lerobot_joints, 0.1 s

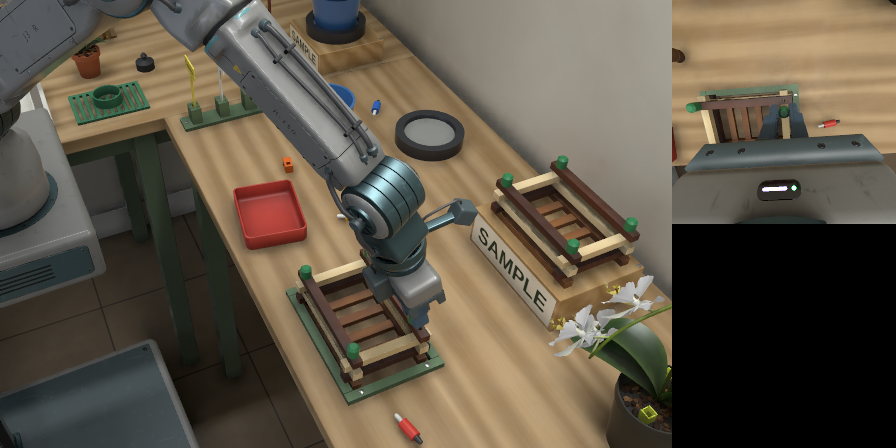R joints 42 45 -12 85 29 43 112, 499 -450 102, 26 -2 -97, -2 -100 1, 15. Torso joints 539. Base. Camera 129 -933 828, 34 64 -69, 89 -46 1
{"j1.pos": 41.8, "j2.pos": 45.1, "j3.pos": -11.7, "j4.pos": 85.4, "j5.pos": 28.6, "j6.pos": 42.7, "j7.pos": 111.7, "grip.pos": 14, "t1.pos": 538.7, "forward.pos": 0.0, "left.pos": 0.0, "turn_left.pos": 0.0}

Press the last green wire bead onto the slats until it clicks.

{"j1.pos": 41.0, "j2.pos": 46.4, "j3.pos": -11.9, "j4.pos": 83.5, "j5.pos": 28.6, "j6.pos": 43.0, "j7.pos": 112.8, "grip.pos": 0, "t1.pos": 538.7, "forward.pos": 0.0, "left.pos": 0.0, "turn_left.pos": 0.0}
